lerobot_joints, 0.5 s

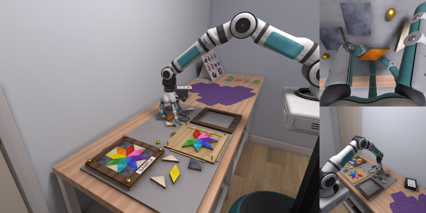R joints -3 55 74 0 51 -23, 710 36 35, 0 0 -100, 90 44 0, 49, tips 0 -31 147, 112 -36 130, 19 26 147, -20 27 147, -109 -36 133. Torso joints 693. Base. Camera 296 937 520, 43 -81 -40, -89 -46 -3
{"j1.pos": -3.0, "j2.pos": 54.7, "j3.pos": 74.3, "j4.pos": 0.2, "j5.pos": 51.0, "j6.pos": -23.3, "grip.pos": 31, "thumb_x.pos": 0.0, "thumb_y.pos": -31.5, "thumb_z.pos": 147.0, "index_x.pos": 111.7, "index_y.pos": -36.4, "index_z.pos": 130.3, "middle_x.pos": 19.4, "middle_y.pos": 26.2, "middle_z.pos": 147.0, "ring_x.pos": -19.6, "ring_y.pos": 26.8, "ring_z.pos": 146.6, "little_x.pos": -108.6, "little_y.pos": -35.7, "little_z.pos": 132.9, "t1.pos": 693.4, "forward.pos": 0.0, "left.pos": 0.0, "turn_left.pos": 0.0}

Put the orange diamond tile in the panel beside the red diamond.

{"j1.pos": -3.0, "j2.pos": 55.6, "j3.pos": 74.2, "j4.pos": 0.2, "j5.pos": 50.2, "j6.pos": -23.3, "grip.pos": 21, "thumb_x.pos": 0.0, "thumb_y.pos": -24.2, "thumb_z.pos": 146.2, "index_x.pos": 110.9, "index_y.pos": -36.0, "index_z.pos": 130.0, "middle_x.pos": 13.9, "middle_y.pos": 19.7, "middle_z.pos": 146.2, "ring_x.pos": -14.7, "ring_y.pos": 20.5, "ring_z.pos": 145.8, "little_x.pos": -111.6, "little_y.pos": -36.6, "little_z.pos": 131.0, "t1.pos": 693.4, "forward.pos": 0.0, "left.pos": 0.0, "turn_left.pos": 0.0}
